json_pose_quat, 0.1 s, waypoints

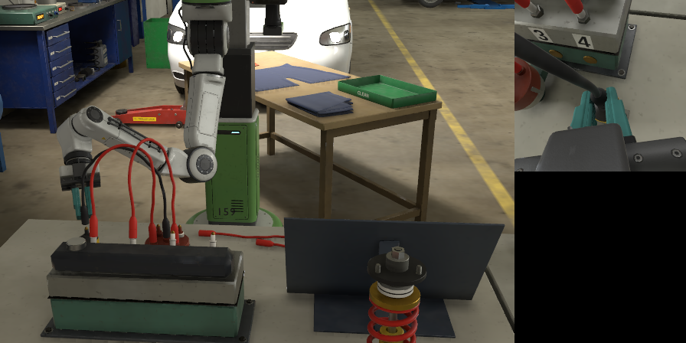R 787 -243 932, 66 27 -71, 38 -92 1, 17. Base. Camera 2138 318 1578, -93 -9 -36, -10 100 -1
{"arm": {"position": [0.787, -0.243, 0.932], "rotation": [0.071, -0.906, -0.181, -0.377], "gripper": 0.017}, "base": [0.000, 0.000, 0.000]}

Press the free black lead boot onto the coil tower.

{"arm": {"position": [0.785, -0.242, 0.906], "gripper": 0.000}}
